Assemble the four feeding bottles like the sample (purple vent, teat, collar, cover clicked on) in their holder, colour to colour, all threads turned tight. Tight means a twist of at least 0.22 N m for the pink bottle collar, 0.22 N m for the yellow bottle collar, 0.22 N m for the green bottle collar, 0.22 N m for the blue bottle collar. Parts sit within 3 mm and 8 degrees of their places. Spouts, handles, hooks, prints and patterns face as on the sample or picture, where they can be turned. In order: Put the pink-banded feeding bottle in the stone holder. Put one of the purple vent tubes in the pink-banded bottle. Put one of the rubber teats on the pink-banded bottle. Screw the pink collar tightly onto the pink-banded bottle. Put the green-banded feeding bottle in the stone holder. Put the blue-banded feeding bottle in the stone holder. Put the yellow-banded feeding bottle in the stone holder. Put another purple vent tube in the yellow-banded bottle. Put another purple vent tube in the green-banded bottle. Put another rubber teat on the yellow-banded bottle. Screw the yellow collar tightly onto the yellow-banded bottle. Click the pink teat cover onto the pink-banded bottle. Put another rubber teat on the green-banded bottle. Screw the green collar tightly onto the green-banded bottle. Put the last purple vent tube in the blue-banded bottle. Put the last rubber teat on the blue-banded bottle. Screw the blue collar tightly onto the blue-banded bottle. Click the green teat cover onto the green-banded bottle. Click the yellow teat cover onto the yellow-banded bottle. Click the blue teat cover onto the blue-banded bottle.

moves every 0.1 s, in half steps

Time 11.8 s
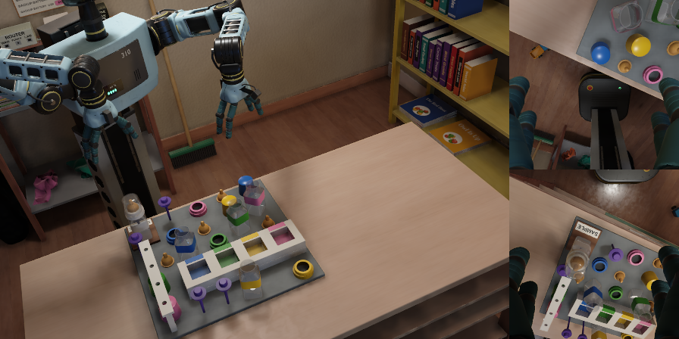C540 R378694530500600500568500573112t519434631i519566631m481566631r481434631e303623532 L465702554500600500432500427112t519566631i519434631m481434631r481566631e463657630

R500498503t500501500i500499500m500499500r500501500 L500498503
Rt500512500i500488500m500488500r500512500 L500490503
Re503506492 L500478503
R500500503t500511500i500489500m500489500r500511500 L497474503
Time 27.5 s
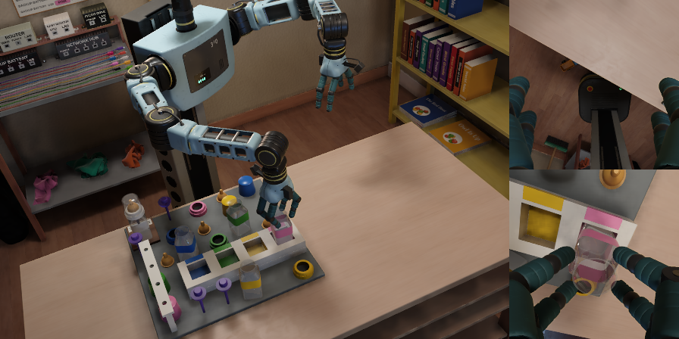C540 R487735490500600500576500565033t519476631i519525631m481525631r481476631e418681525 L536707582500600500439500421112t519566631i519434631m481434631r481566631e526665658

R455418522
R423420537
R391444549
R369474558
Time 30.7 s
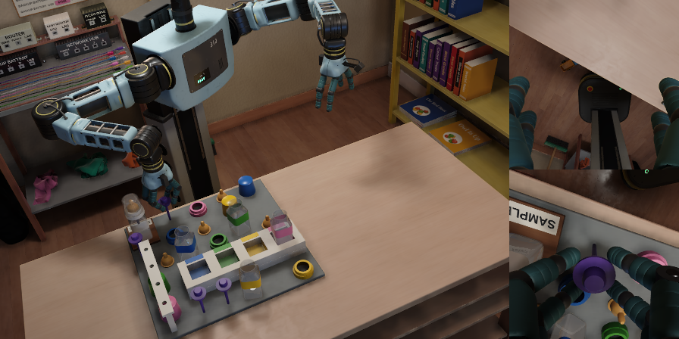C540 R403748527500600500575500567021t518481631i519519631m481518631r481482631e333685556 L536707582500600500439500421112t519566631i519434631m481434631r481566631e526665657

Rt500504500i500496500m500495500r500505500
Rt500499500i500498500m500500501r500502500
Rt500502499i500495498m500496498r500504498
Rt500505498i500491496m500490496r500509496
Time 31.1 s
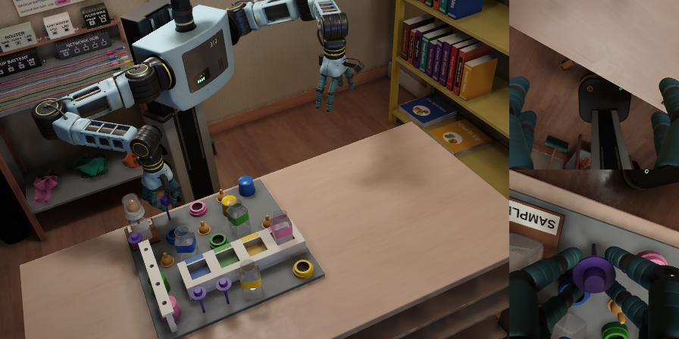C540 R403748527500600500575500567019t518482631i519517631m481517631r481484631e333685556 L536707582500600500439500421112t519566631i519434631m481434631r481566631e526665657

R500494503t500509497i500487495m500486494r500512495
R504474502i500489496m500489496e500508497
R511450498e509512486
R536424486t500505498
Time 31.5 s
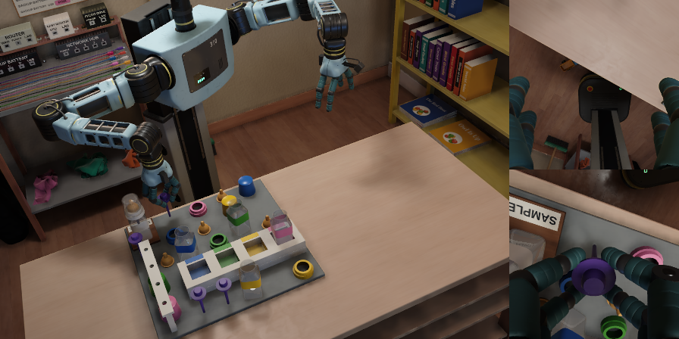C540 R404743526500600500575500567013t518485630i519514630m481513630r481486630e333686555 L536707582500600500439500421112t519566631i519434631m481434631r481566631e526665657

R564408475
R596410460
R620418451
R636432445
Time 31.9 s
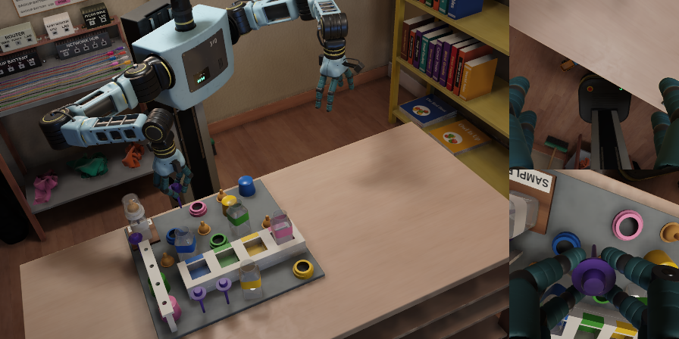C540 R419730519499600500575500566012t519485629i519514630m481513630r481486630e343685542 L536707582500600500439500421112t519566631i519434631m481434631r481566631e526665657

R646442444
R649448444
R650452443
R650454443499500496500
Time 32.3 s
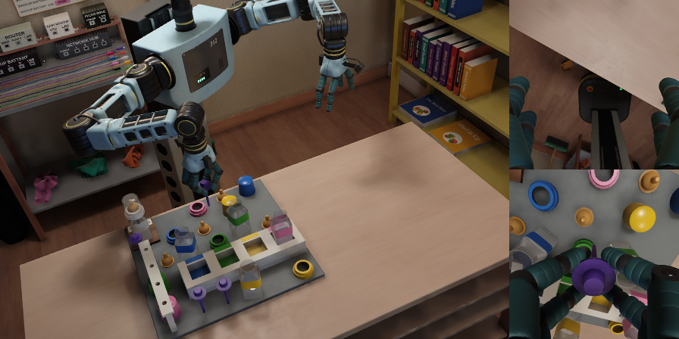C540 R442722510499600501575500567012t519485629i519514630m481513630r481486630e365681526 L536707582500600500439500421112t519566631i519434631m481434631r481566631e526665658

R649456442e652468460
R651454440
R649454439
R648456440
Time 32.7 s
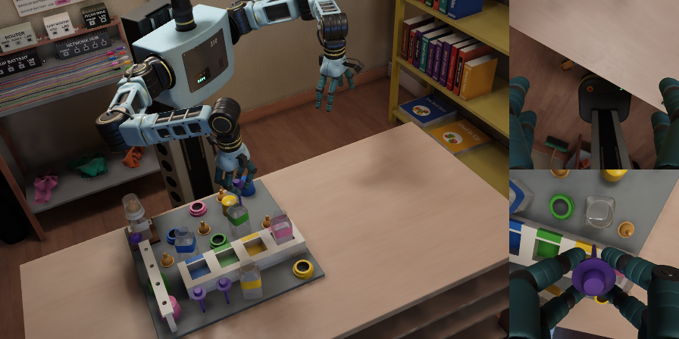C540 R465715500500600502575499566012t519485629i519514630m481513630r481486630e390676521 L536707582500600500439500421112t519566631i519434631m481434631r481566631e526665658

R643462444
R626480452
R603496462
R567504475
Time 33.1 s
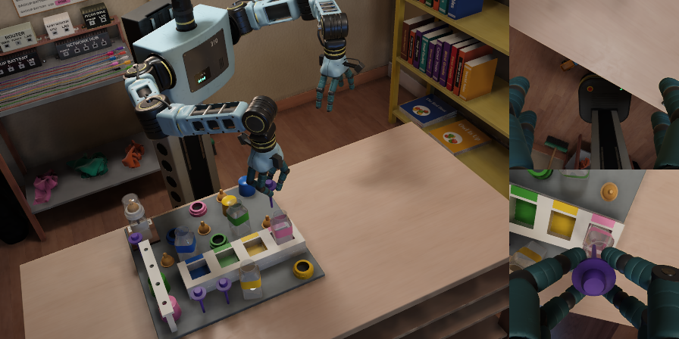C540 R485711492500600502575499566012t519485629i519514630m481513630r481486630e415672525 L536707582500600500439500421112t519566631i519434631m481434631r481566631e526665658

hold
hold
hold
hold
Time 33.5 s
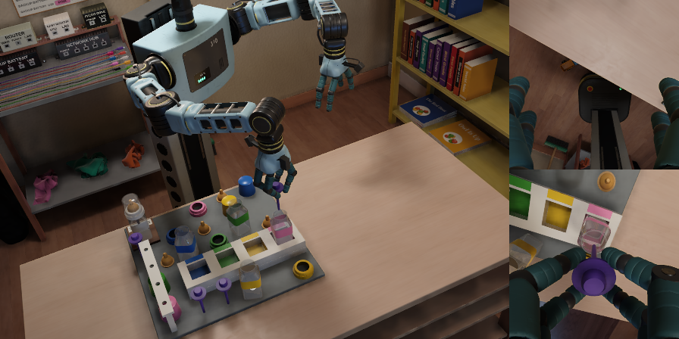C540 R487712490500600501575499567012t519485629i519514630m481513630r481486630e421672527 L536707583500600500439500421112t519566631i519434631m481434631r481566631e526665658

hold
R500524503
R500548503
R500572503499500501500
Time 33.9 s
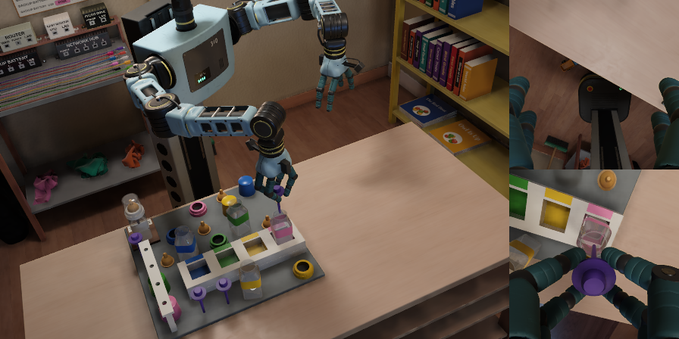C540 R488716490500600500575499566012t519485629i519514630m481513630r481486630e421673527 L536707583500600500439500421112t519566631i519434631m481434631r481566631e526665658

R500582503
R498576504
R498564504
R497546503500500500500
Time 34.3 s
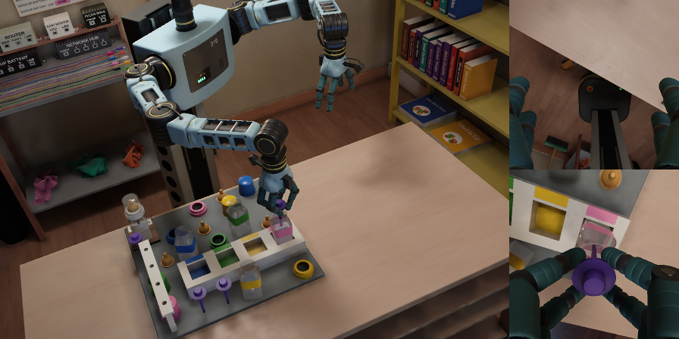C540 R488728490500600500575500567012t519485629i519514630m481513630r481486630e420678526 L536707582500600500439500421112t519566631i519434631m481434631r481566631e526665658

R497534503t500504499i500494498m500494498r500507498
R498520504t500501499i500498499m500498499r500502499
R498512504t500499500i500501500m500501500r500499500
R498506504t500497500i500503500m500503500r500497500
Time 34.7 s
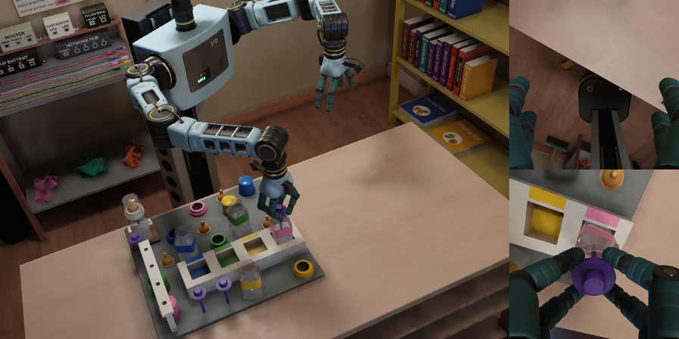C540 R488732490500600500575500567015t519484630i519516630m481515630r481485630e419680526 L536707582500600500439500421112t519566631i519434631m481434631r481566631e526665658

R500504503t500495500i500505500m500505500r500495500
R500506503t500490501i500509501m500510501r500490501
R500506503t500491501i500509501m500510501r500490501
R497508503t500495501m500507501r500493501
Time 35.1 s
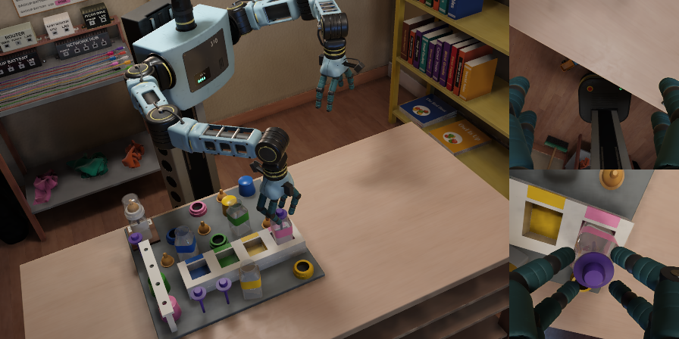C540 R488733490500600500575500567033t519475630i519524631m481524631r481476631e420681526 L536707582500600500439500421112t519566631i519434631m481434631r481566631e526665658

R497506503
Rr500499500
hold
R498500504
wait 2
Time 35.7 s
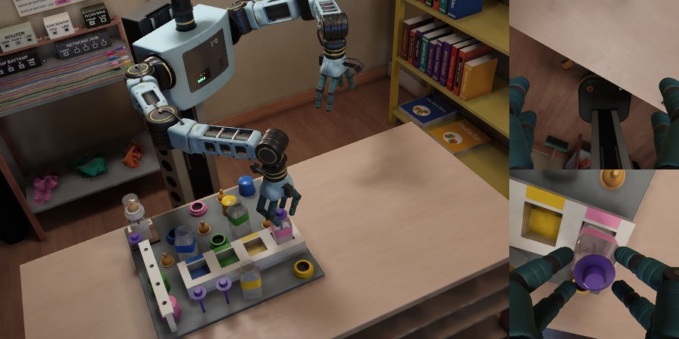C540 R488734490500600500575500567035t519474631i519526631m481525631r481474631e419681525 L536707582500600500439500421112t519566631i519434631m481434631r481566631e526665658

hold
R494468508500486500500
R488440516500470500500t500504500i500496500m500495500r500505500
R471428539500444500500
R453436564500424500500t500504500i500496500m500495500
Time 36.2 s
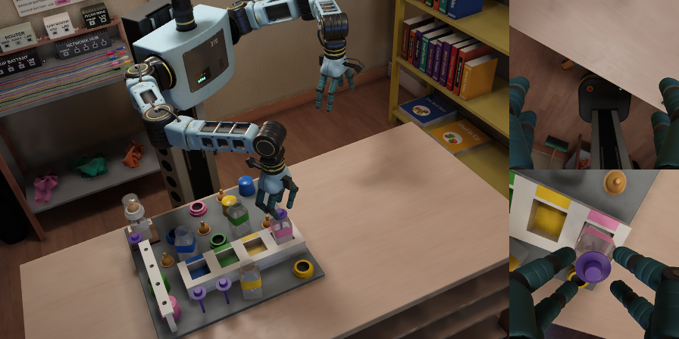C540 R486727492500600500565500576030t519477631i519524631m481523631r481477631e416679525 L536707582500600500439500421112t519566631i519434631m481434631r481566631e526665658

R437470583500408500500t500504500i500496500m500497500r500504500
R428500594500402500500t500502500i500496499m500496499r500504499
R425528599501398501500t500502500i500497500m500499500r500502500e406512485
R424544601501396501500t500502499i500496499m500495499r500505499e408514491
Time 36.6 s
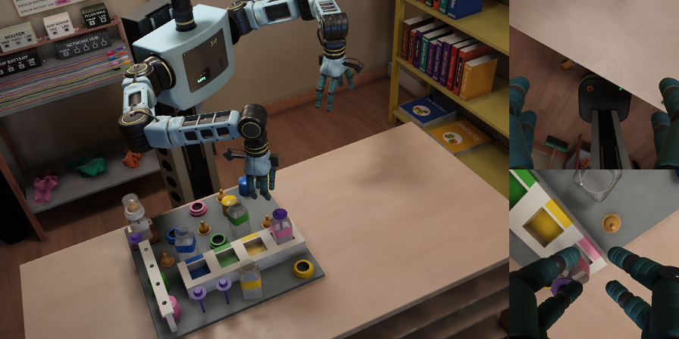C540 R477725505500600499520501598023t519480631i519520630m481519631r481481631e401679521 L536707583500600500439500421112t519566631i519434631m481434631r481566631e526665658

R425552599501396501500t500499500i500501500m500501500r500499500
R425556599501396501500t500503499i500496499m500495499r500504499
R425556599503398503500t500500501i500501501m500502501r500498501
R426556601503398503500
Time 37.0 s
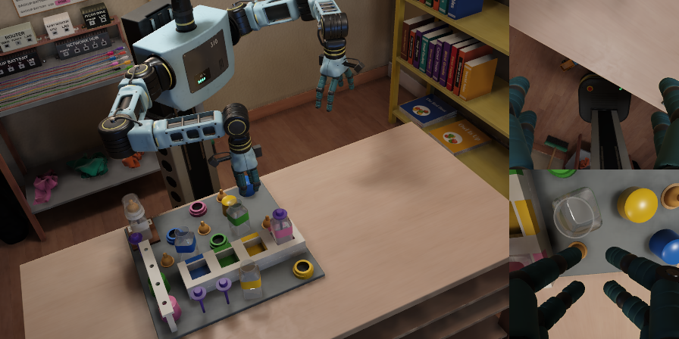C540 R465733520501600498465502594019t519482630i519517630m481517630r481483630e388681521 L536707583500600500439500421112t519566631i519434631m481434631r481566631e526665658

R426556601503398503500t500499501
R426556601503396500500
R425556599503396500500
R428554597503398500500
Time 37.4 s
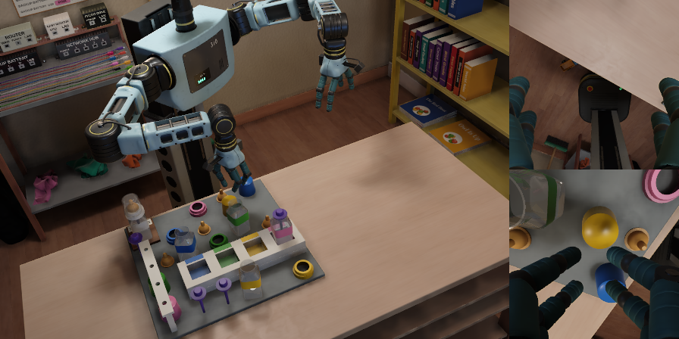C540 R454742535501600499421501561022t519481631i519519631m481519631r481481631e378684522 L536707582500600500439500421112t519566631i519434631m481434631r481566631e526665657

R431550591501406501500
R440544580501418501500
R460528557501442501500
hold
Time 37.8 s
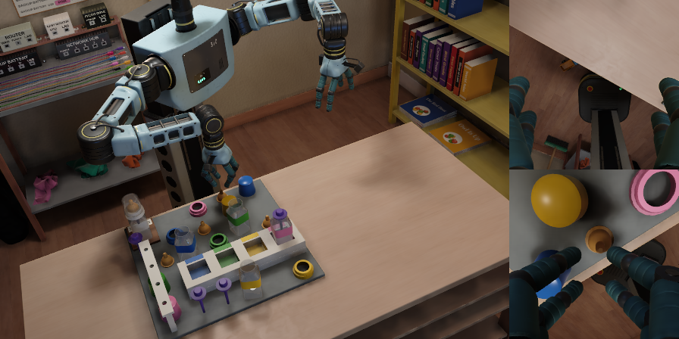C540 R444750548501600500402501519022t519481631i519519631m481519631r481481631e372687524 L536707583500600500439500421112t519566631i519434631m481434631r481566631e526665657

hold
R497502505
hold
hold
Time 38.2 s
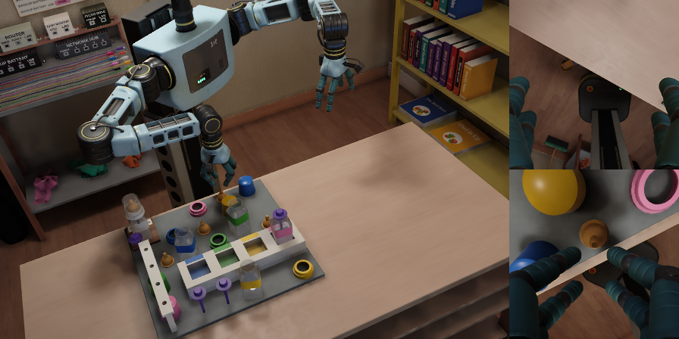C540 R443750549500600500401500513022t519481631i519519631m481519631r481481631e372687524 L536707582500600500439500421112t519566631i519434631m481434631r481566631e526665657

R499520501
R499538501t500505500i500495500m500494500r500506500e509502498
R499546501
R499542501t500505500i500495500m500494500
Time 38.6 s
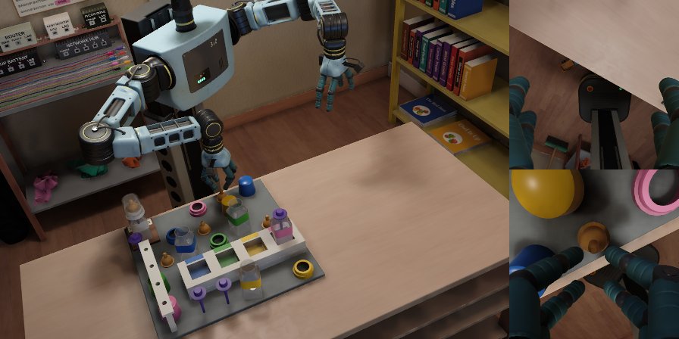C540 R443755549500600500401500513016t519484631i519516631m481516631r481484631e372687524 L536707582500600500439500421112t519566631i519434631m481434631r481566631e526665657

Rt500505500i500495500m500494500r500506500
R498514504t500505500i500495500m500494500r500506500
Rt500505500i500495500m500494500r500506500
Rt500500499i500500499m500494500r500506500
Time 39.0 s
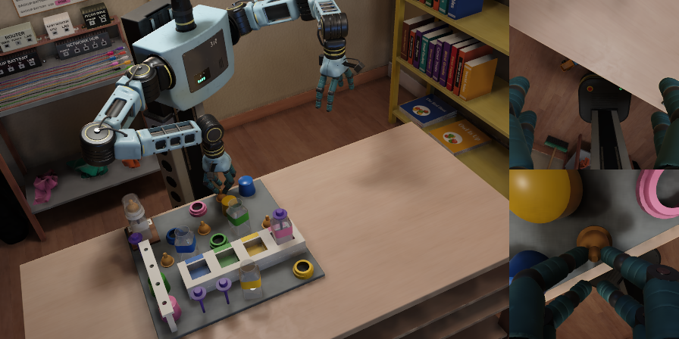C540 R443758549500600500401500513008t519489632i519513632m481509631r481491631e373688523 L536707583500600500439500421112t519566631i519434631m481434631r481566631e526665657

Rt500502499i500498499m500498499r500502499
Rt500505498i500493497m500495497r500505497
Rt500508497i500488496m500491495r500509495
Rt500509496i500485494m500488494r500512494
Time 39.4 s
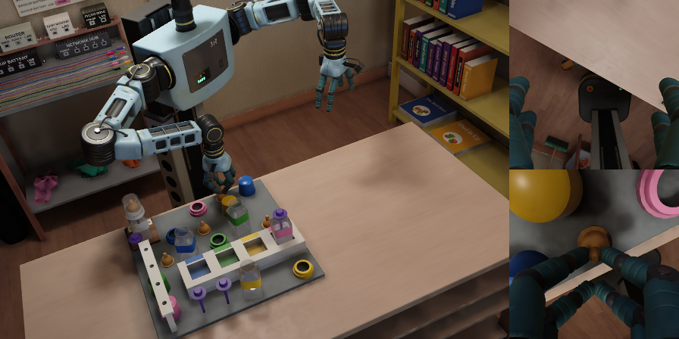C540 R443758550500600500401500513006t519490631i519512631m481506630r481494630e373688523 L536707582500600500439500421112t519566631i519434631m481434631r481566631e526665657

R499496501
R501476499
R506450495t500508497r500510495
R517418483
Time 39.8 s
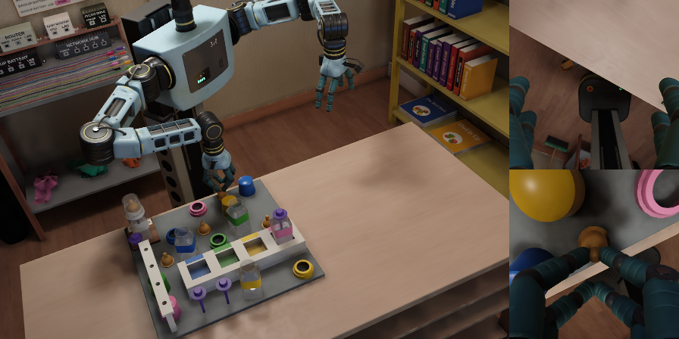C540 R444754549500600500401500514005t519490630i519511631m481506630r481494630e373687524 L536707582500600500439500421112t519566631i519434631m481434631r481566631e526665657

R529398466
R548392443
R565396423
R582410405500500503500
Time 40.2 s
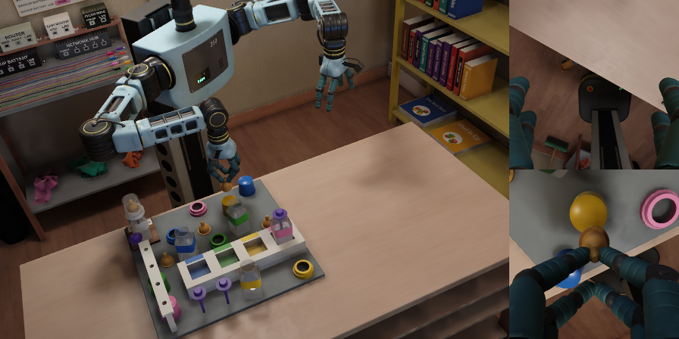C540 R451738539500600500401500514004t519490630i519511631m481506630r481494630e376684523 L536707583500600500439500421112t519566631i519434631m481434631r481566631e526665657

R591424395
R595436391e590474489
R597442386500500500500e594474494
R597444386
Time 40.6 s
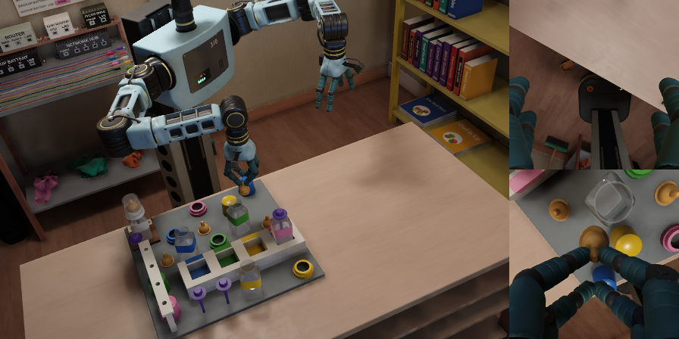C540 R466728522498600502401498514004t519491630i519511631m481506630r481494630e389680521 L536707582500600500439500421112t519566631i519434631m481434631r481566631e526665657

R597446384
R597450386
R594456389497500500500
R582472403
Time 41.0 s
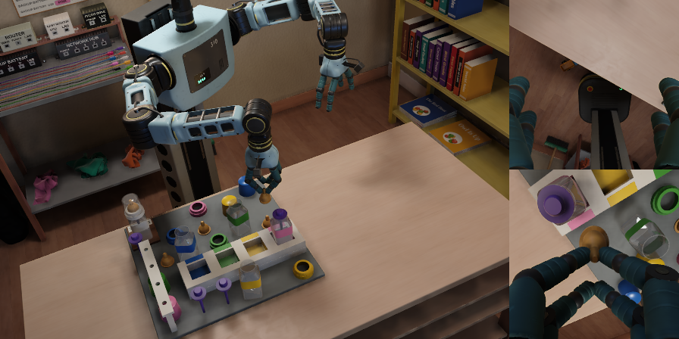C540 R482720503498600503401498513004t519491630i519511631m481506630r481494630e407677522 L536707582500600500439500421112t519566631i519434631m481434631r481566631e526665658

R567488422
R541498450
hold
hold
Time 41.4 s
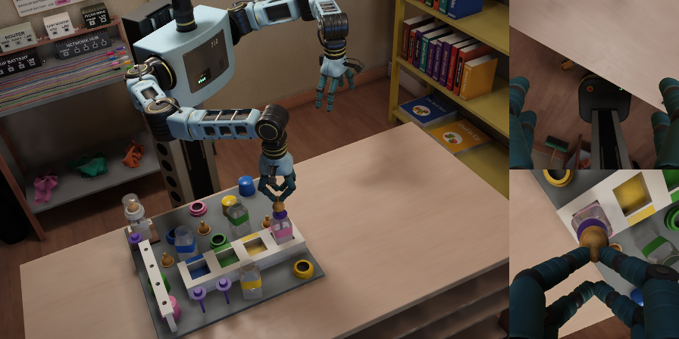C540 R488720495498600502401498513004t519491630i519511631m481506630r481494630e420675526 L536707583500600500439500421112t519566631i519434631m481434631r481566631e526665658

R500500497
hold
hold
hold
R500514503
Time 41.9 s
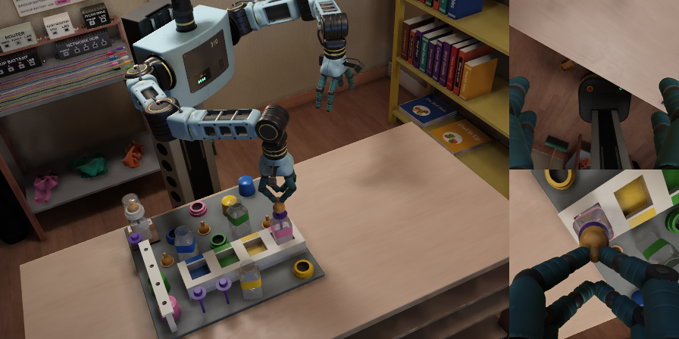C540 R489720495498600501401498513004t519491630i519511631m481506630r481494630e420675526 L536707582500600500439500421112t519566631i519434631m481434631r481566631e526665658

R500526503
R497532503
R497528503t500506498i500490496m500492496r500508496
R497518503500500500500t500502499i500497499m500497499r500503499
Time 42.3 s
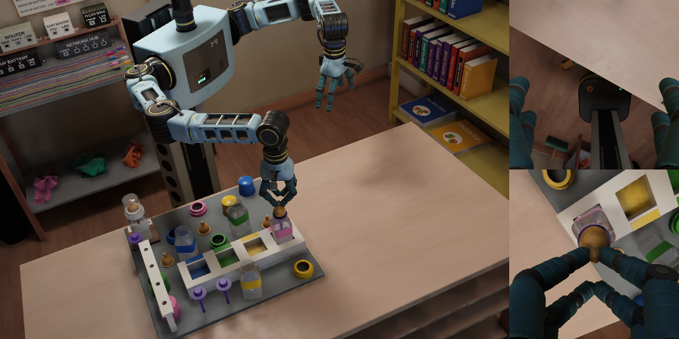C540 R489724495498600501401498514004t519490630i519511631m481506630r481494630e420677526 L536707583500600500439500421112t519566631i519434631m481434631r481566631e526665658

Rt500499500i500501500m500501500r500499500
Rt500497500i500503500m500503500r500497500
Rt500495500i500505500m500505500r500495500
Rt500492500i500507500m500509500r500491500
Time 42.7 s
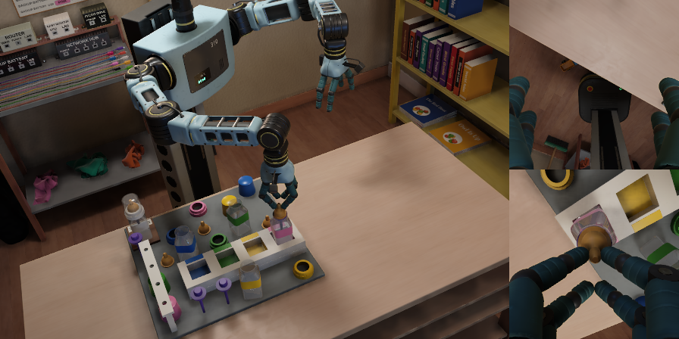C540 R489726494498600501401498513010t519487631i519514631m481509630r481491630e420678526 L536707582500600500439500421112t519566631i519434631m481434631r481566631e526665658

Rt500495500i500505500
Ri500502500m500507501r500494501
Rr500496501
R500498503i500499500
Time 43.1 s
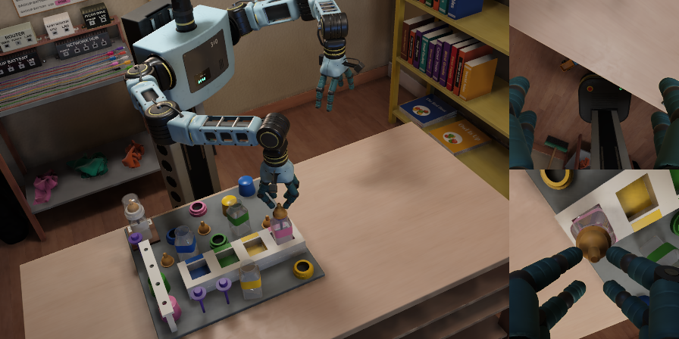C540 R489726495498600501401498513020t519482631i519518631m481517631r481483631e420678526 L536707583500600500439500421112t519566631i519434631m481434631r481566631e526665658

Rm500501500
hold
hold
R491466508500486500500
R479438513500470500500t500494500i500506500m500507500r500493500
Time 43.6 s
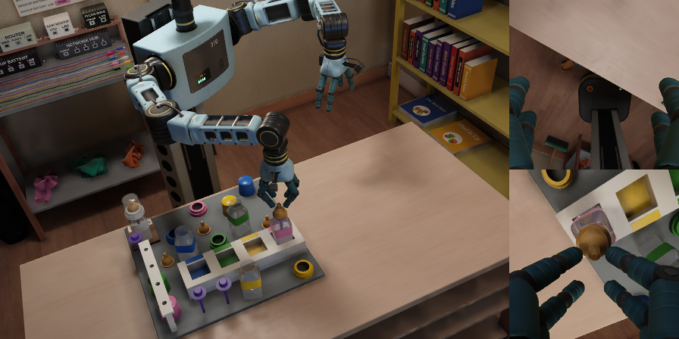C540 R488724495498600501401498510019t519482631i519518631m481518631r481482631e420677526 L536707582500600500439500421112t519566631i519434631m481434631r481566631e526665658

R447434534500442500500t500482501i500518500m500518500r500482500
R413456553500420500500i500517500
R387498569500402500500t500488500
R374536575500394500500
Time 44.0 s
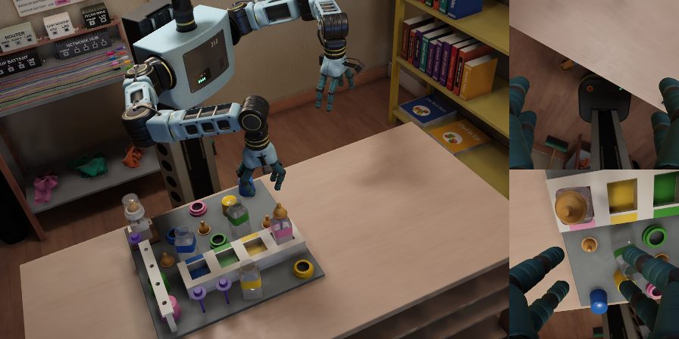C540 R476718502499600499405498469052t519465631i519534631m481534631r481466631e406675522 L536707583500600500439500421112t519566631i519434631m481434631r481566631e526665658

R371564578503392500500
R372576579503390500500
R375582580503390500500
R375582580503390500500
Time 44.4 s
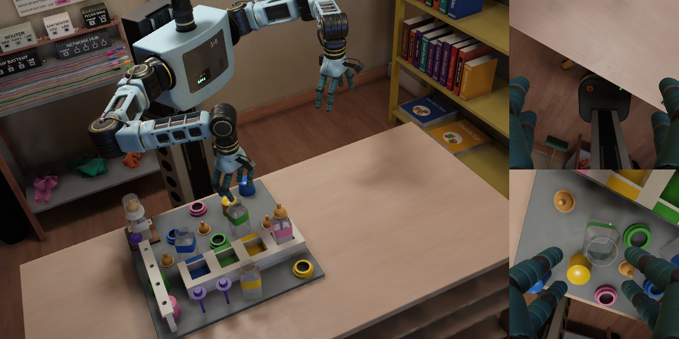C540 R456729514500600498439498421054t519465631i519535631m481535631r481465631e383681521 L536707582500600500439500421112t519566631i519434631m481434631r481566631e526665657

R375582580503390500500
R375582580504390502500
R377584578503390503500
R381586574503392503500
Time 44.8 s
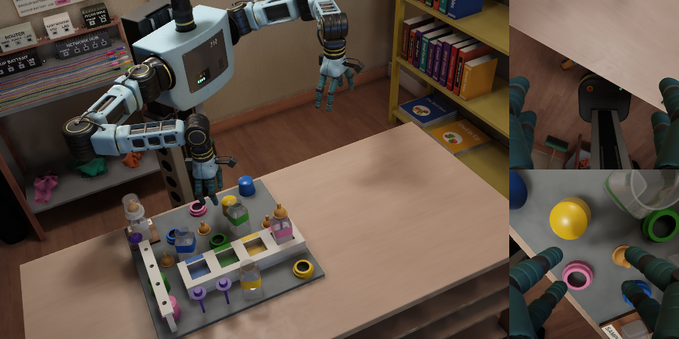C540 R437743525500600499494499400054t519465631i519535631m481535631r481465631e363684527 L536707582500600500439500421112t519566631i519434631m481434631r481566631e526665657

R397586565503402500500
R419578554503418500500
R448554535503444500500
hold
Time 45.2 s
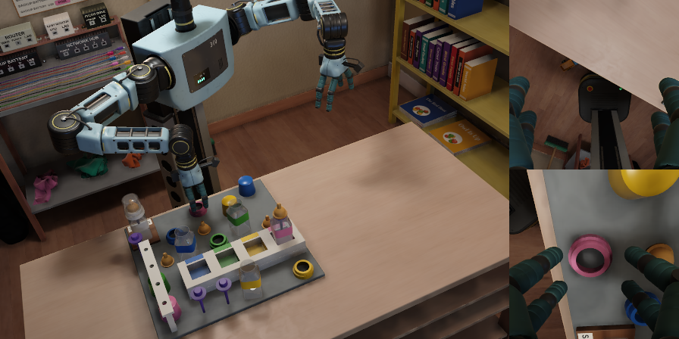C540 R425754533500600500535500406054t519465631i519535631m481535631r481465631e350684535 L536707583500600500439500421112t519566631i519434631m481434631r481566631e526665657

R490510509
hold
hold
hold
R500522503
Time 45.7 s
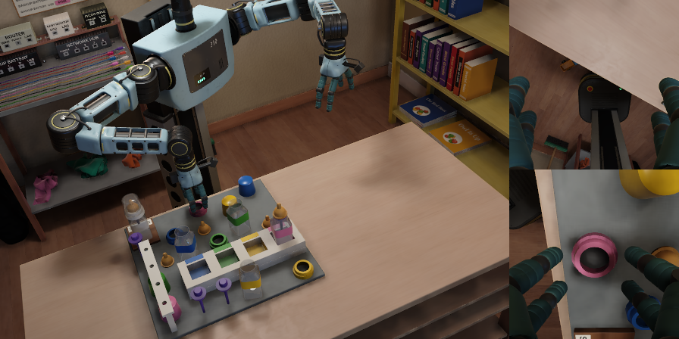C540 R424755534500600500538500408054t519465631i519535631m481535631r481465631e349684536 L536707582500600500439500421112t519566631i519434631m481434631r481566631e526665657

R500544503t500505500i500495500m500495500r500505500
R500552503
R499546501t500505500i500495500m500495500r500505500
R499530501t500505500i500495500m500495500r500505500
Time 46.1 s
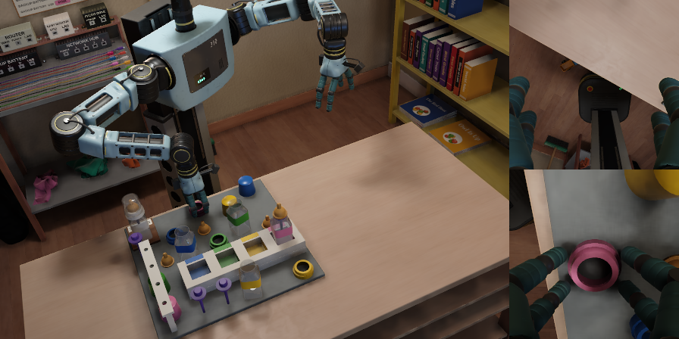C540 R424762534500600500538500408046t519469631i519531631m481531631r481469631e351685535 L536707582500600500439500421112t519566631i519434631m481434631r481566631e526665657

Rt500505500i500495500m500495500r500505500
Rt500505500i500495500m500495500r500505500
Rt500499500i500499500m500499500r500505500
R500502503t500499500r500506500
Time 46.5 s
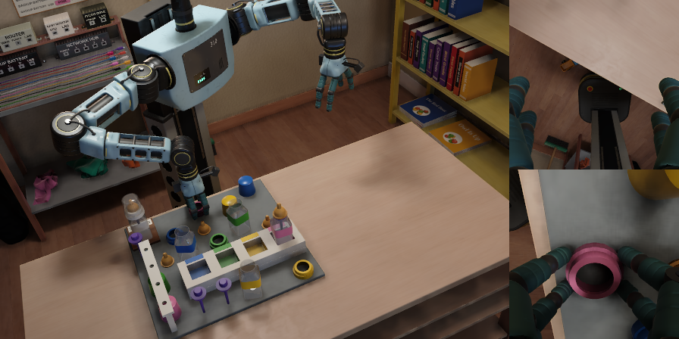C540 R424764533500600500538500408041t519472631i519529631m481529631r481472631e351685534 L536707583500600500439500421112t519566631i519434631m481434631r481566631e526665657

Rr500502500
Rt500506499i500492498m500492498r500508498
Rt500512497i500484496m500484496r500516495
R501498501t500515496i500478494m500478494r500522493
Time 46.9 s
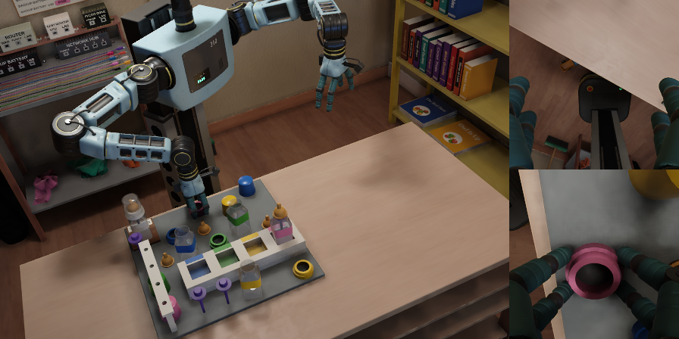C540 R424764534500600500538500407037t519474631i519527631m481527631r481474631e351685534 L536707583500600500439500421112t519566631i519434631m481434631r481566631e526665657

R503474500
R506442497499496501500
R519404488499492501500
R537378478500488500500
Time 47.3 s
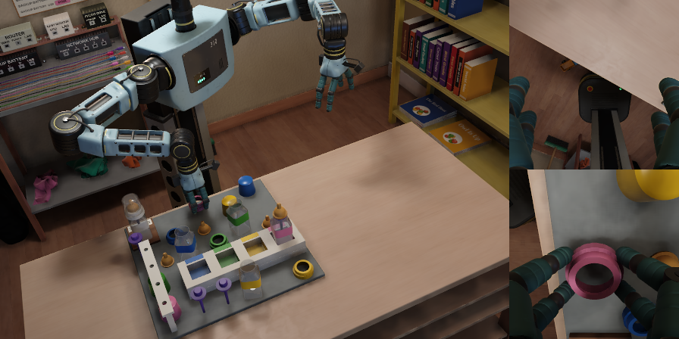C540 R426755532500600500540500408036t519474630i519527631m481527631r481474631e351684535 L536707582500600500439500421112t519566631i519434631m481434631r481566631e526665657

R563372460500484500500
R588378443500482500500
R610396428500480500500e611490438 Le500502497
R626412419500480500500e632482441
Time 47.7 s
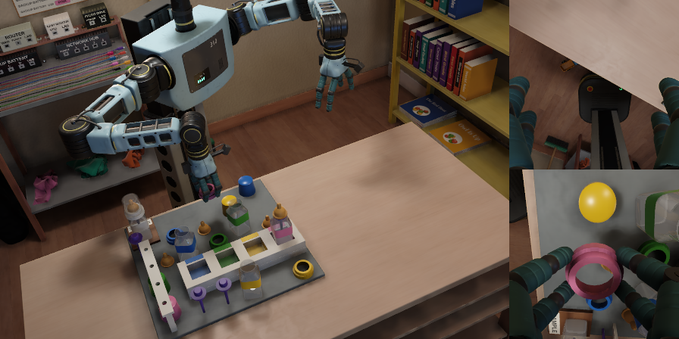C540 R439737523500600501549501413036t519474630i519527631m481527631r481474631e361684528 L536707582500600500439500421112t519566631i519434631m481434631r481566631e526665657

R635422414499480499500 Le499494499
R638430411497482500500
R640434410497482500500
R641436411497482500500
